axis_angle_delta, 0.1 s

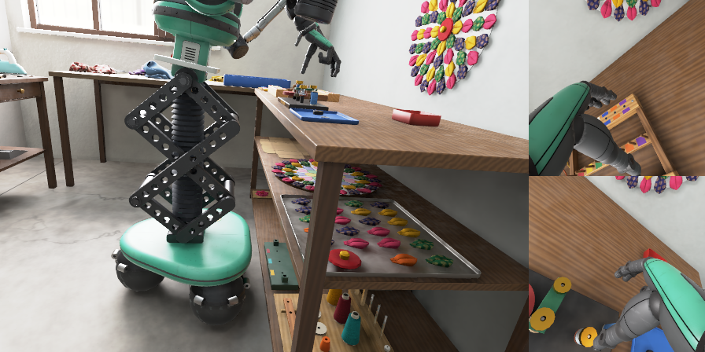R 426 -7 931, 0 0 -100, 100 -9 0, 95, tips 15 -9 124, 24 99 125, 6 103 125, -10 40 67, -21 39 61. L 468 391 1051, 0 0 -100, -100 0 0, 96, tips 15 12 123, 21 -106 124, 4 -106 125, -13 -107 122, -28 -104 102. Base. Camera 119 -1169 916, 12 94 -31, 99 -10 9

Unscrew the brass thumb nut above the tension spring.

right position: -2.1 0.1 -1.0; rotation: 0.00 0.00 -1.00 19.0; gripper: 7.4; thumb: 0.0 1.2 0.1; index: 0.0 -1.2 0.0; middle: 0.0 -1.2 0.0; ring: 0.0 0.0 -0.1; little: 0.0 0.0 -0.1
left position: 0.0 0.1 0.0
base: 0.0 0.0 0.0
